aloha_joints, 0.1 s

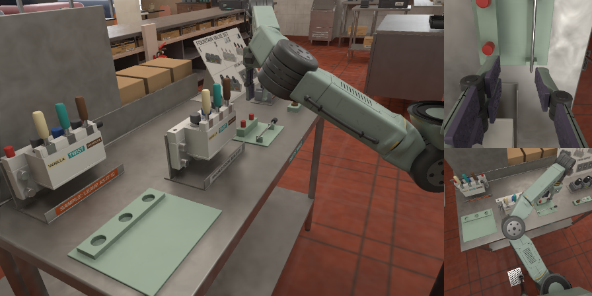R joints -32 120 82 83 62 102 -154, 726 -134 150, 0 4 -100, -99 -13 0, 36. Torso joints 618. Base. Camera 236 731 481, 53 -71 -47, -81 -58 -3
[-0.552, 2.095, 1.432, 1.455, 1.078, 1.781, -2.683, 0.30, 0.618, 0.000, 0.000, 0.000]

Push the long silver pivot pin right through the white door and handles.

[-0.435, 2.074, 1.496, 1.455, 1.098, 1.745, -2.767, 0.30, 0.618, 0.000, 0.000, 0.000]
